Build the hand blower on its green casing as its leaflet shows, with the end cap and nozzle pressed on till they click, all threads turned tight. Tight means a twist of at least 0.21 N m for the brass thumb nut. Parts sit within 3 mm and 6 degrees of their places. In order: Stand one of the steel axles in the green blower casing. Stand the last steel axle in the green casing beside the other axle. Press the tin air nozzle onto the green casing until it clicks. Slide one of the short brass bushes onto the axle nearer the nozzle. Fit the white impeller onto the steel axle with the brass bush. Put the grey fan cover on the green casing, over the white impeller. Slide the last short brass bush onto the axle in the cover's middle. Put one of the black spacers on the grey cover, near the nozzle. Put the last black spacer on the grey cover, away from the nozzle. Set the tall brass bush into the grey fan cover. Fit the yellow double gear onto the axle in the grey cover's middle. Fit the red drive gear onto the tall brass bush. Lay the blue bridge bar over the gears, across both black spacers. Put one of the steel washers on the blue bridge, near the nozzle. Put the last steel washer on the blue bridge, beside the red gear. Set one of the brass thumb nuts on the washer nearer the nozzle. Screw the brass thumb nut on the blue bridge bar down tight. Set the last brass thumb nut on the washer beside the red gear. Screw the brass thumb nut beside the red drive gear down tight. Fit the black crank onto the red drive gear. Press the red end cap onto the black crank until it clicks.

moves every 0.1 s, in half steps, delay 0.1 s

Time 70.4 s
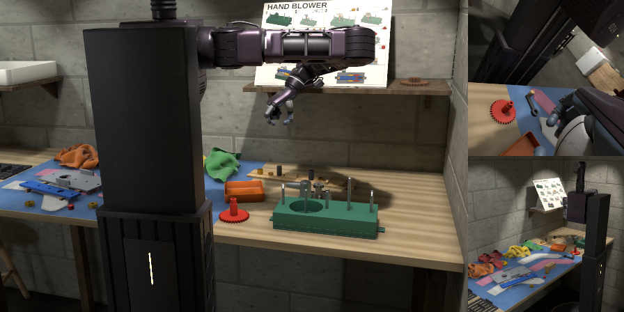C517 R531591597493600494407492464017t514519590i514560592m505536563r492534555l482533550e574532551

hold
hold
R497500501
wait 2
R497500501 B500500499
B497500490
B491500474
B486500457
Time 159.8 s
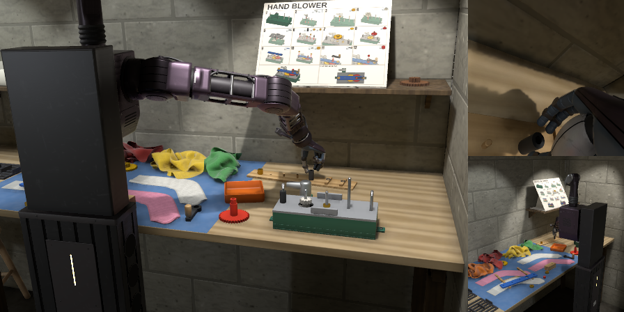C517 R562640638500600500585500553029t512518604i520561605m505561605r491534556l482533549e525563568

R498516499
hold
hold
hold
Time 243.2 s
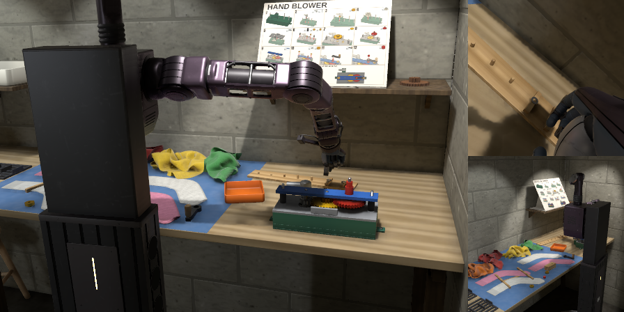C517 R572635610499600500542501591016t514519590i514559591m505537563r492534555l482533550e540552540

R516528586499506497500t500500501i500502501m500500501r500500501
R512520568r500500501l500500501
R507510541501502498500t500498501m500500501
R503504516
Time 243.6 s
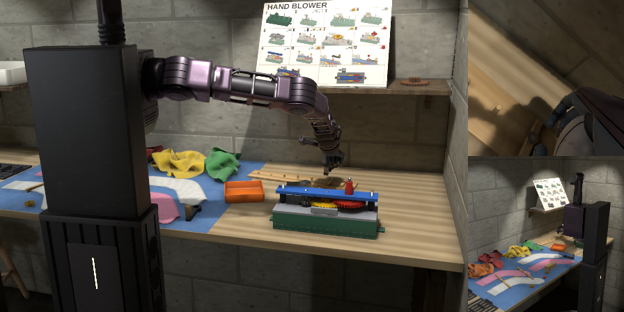C517 R575642629499600499546501589013t514521590i514558591m505537562r492534556l482533550e540563557

hold
hold
hold
hold
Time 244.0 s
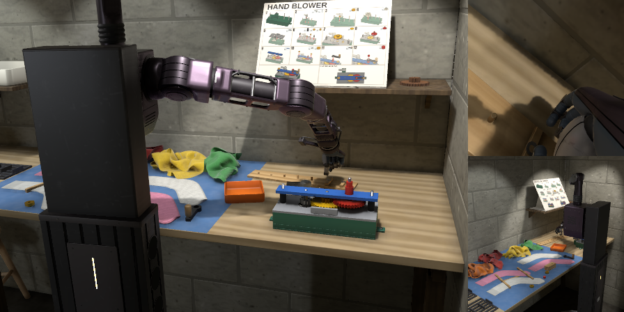C517 R576643631499600500546501589015t514520591i514559591m505537563r492534556l482533550e539564560

hold
R498496495
hold
hold
hold
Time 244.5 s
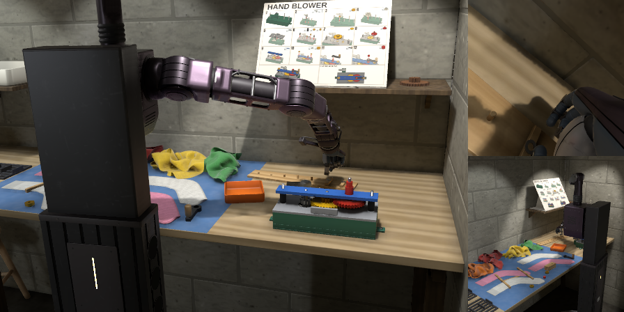C517 R576642630500600500546500589015t514520591i514559591m505537563r492534556l482533550e539564559

R496516494
R495534490501500498500
R496532492
R497522497
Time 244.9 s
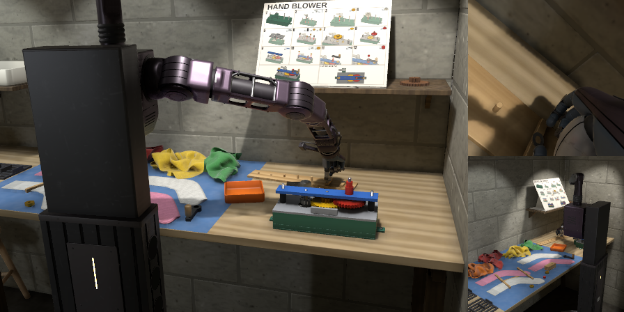C517 R576647629500600500546500589015t514520591i514559591m505537563r492534556l482533550e539565560

R496510499
hold
hold
Rt501505500i500496501
hold
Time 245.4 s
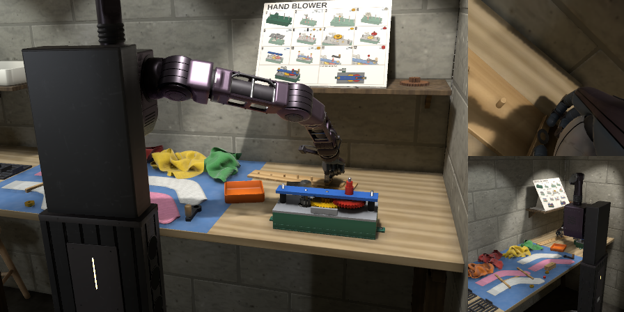C517 R576648629500600500546499589014t514521590i514559591m505537563r492534556l482533550e538567560

Ri500496501
Ri500496501
R496504499i500496501
Ri501496501
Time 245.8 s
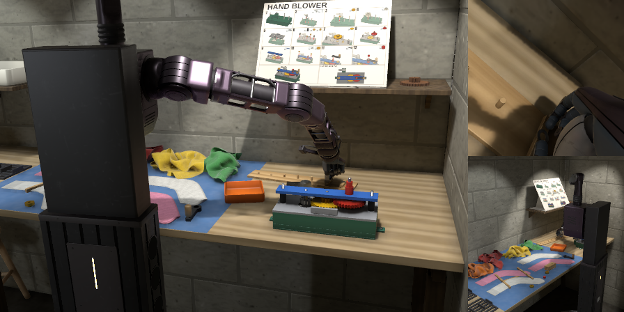C517 R576648629500600501546499589007t515526590i515554591m505536563r492534556l482533550e538567560

Rt500502501i501496501
Ri501496501
Rt500503501i500496501
Rt500499500i500499500
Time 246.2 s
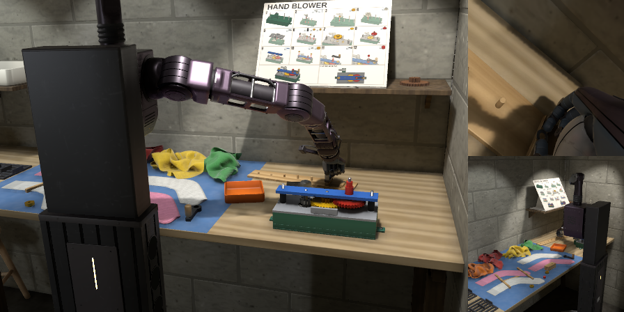C517 R576648629500600501546499589004t515527591i516550592m505536563r492534556l482533550e538567560

Rt500502498i500497498m500500498r500500498l500500498
Rt500503498m500500497l501500498
Rt500504499i500496499r500500497
Rt501505499m500500497l501500498
R496504499i501495499m500500497r500500498
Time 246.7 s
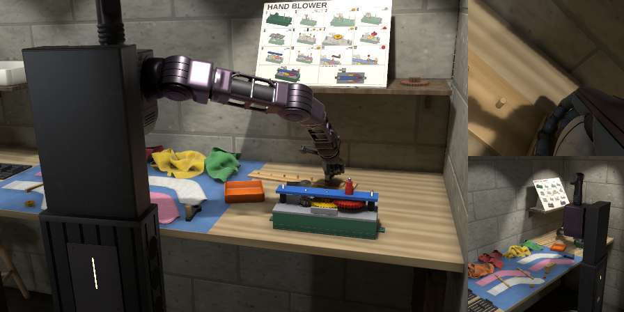C517 R576648629500600500546499589004t514526590i515550591m505537560r492534553l483533548e538567560

hold
Ri501495498m500500497r500500498l500500498
hold
hold
R496496499m500500498r500500498l500501498
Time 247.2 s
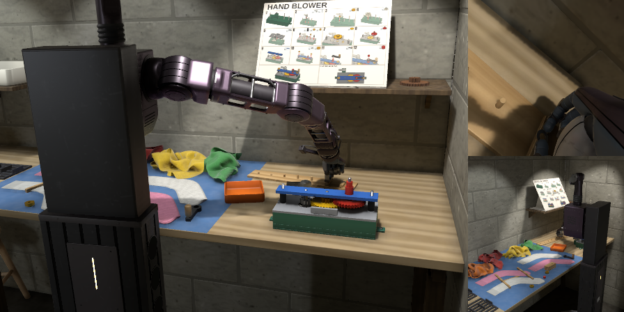C517 R576648629500600500546499589004t515526590i515550591m505537555r492534551l482533546e538567560

R494486498
R494476494500498500500
R490472486500496500500t500505497m500501499r500501498l500501499
R480472472500494500500
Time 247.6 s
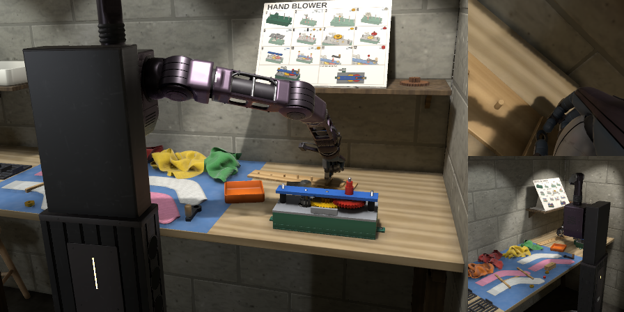C517 R575645628500600500545500589004t515526591i515550591m505537554r492534549l482534544e539565559

R473472456500494500500
R464470440500494500500
R458468434500492500500m500500499r500501499l500501499
R454468432499492502500
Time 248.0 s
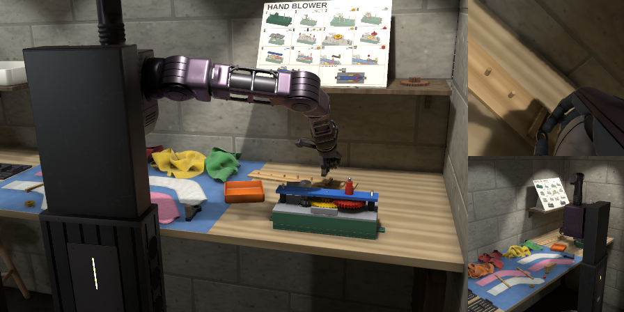C517 R570639618501600500541500591005t515526590i515550591m505538553r492534547l482535543e540558548

R450468431499494502500
R448470432499494502500
R449470435499494502500e485458435
R447470434499494502500
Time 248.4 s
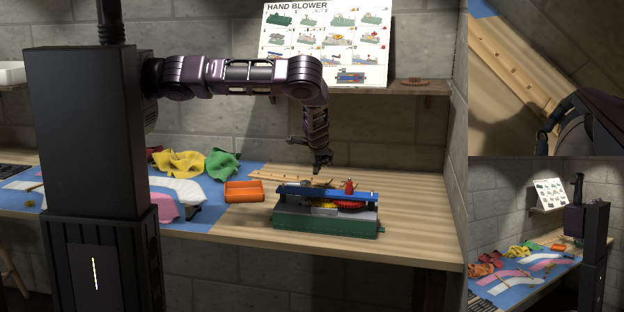C517 R560632603501600500536500593005t515526590i515550591m505538552r492535547l482536543e539547533

R447472434500494500500
R445472434500494500500
R446474436499494502500
R447476434497494501500
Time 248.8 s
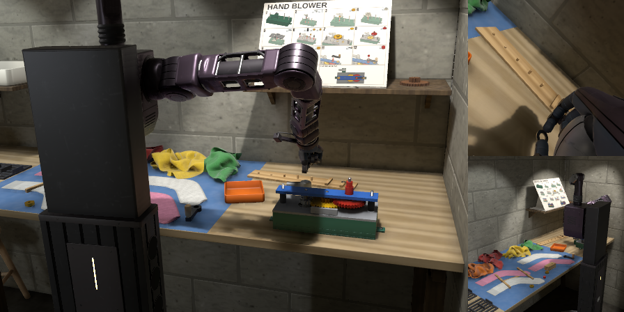C517 R549626589501600501532499595005t515526590i515550591m505538552r492535547l482536543e534539519

R449478435497492501500
R450482433499492502500
R450486431499492502500
R456494433500492500500
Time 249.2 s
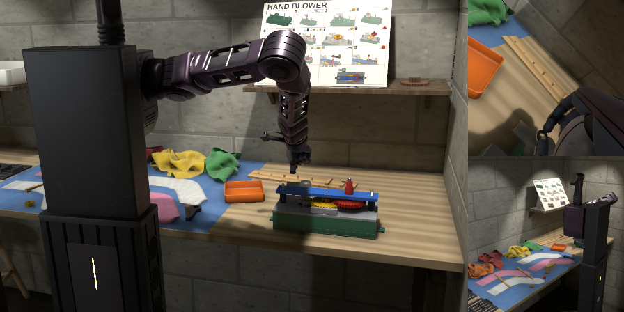C517 R539621574500600500527500596005t515526590i515550591m505538552r492535547l482536543e525531507

R461502437500492500500
R470508453499494502500
R480512467499496502500
R490510486
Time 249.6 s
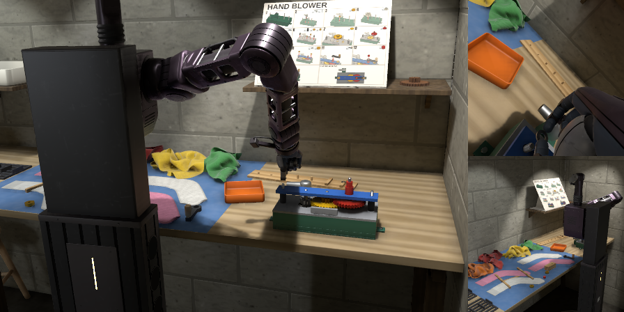C517 R531622562500600500523499597005t515526590i515550591m505538552r492535547l482536543e516527498

R497504497
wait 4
R499500504
hold
R499500504
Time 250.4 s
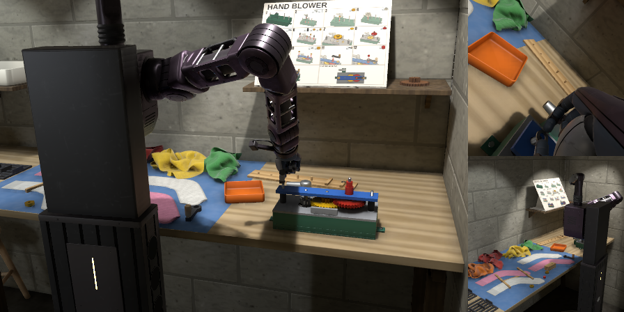C517 R531623561500600500522500598005t515526590i515550591m505538552r492535547l482536543e515528497

R499500504
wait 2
R497502501498498499500
R496502499
R497504501
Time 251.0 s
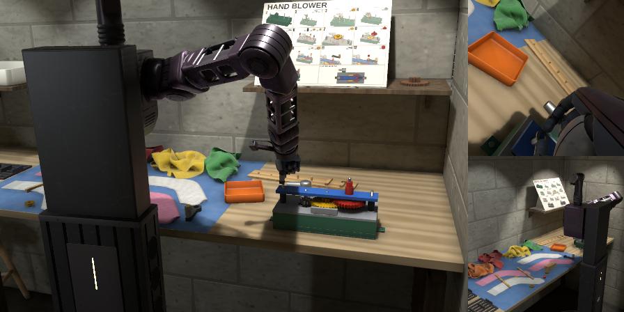C517 R531623561500600500522500598005t515526590i515550591m505538552r492535547l482536543e516528497

R499504504
R502506505
R502506505
R501506504
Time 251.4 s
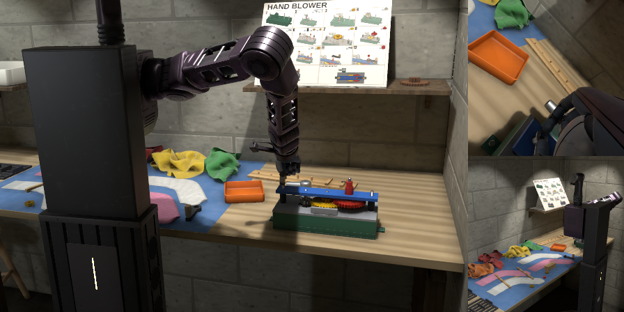C517 R531624561500600500521500598005t515526590i515550591m505538552r492535547l482536543e516529497

R499508502
R497510501
R497510503
R499508502
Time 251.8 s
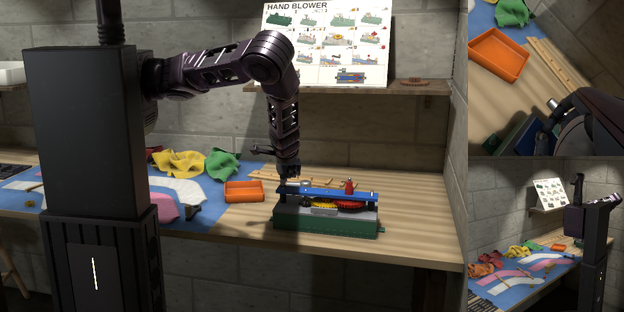C517 R531626561500600500521500598005t515526590i515550591m505538552r492535547l482536543e517531497

R499508502t500504499r500501500
Rt500501500i500499500r500501500
Rt500499500i500501500r500499500
Rt500497500i500504500r500499500
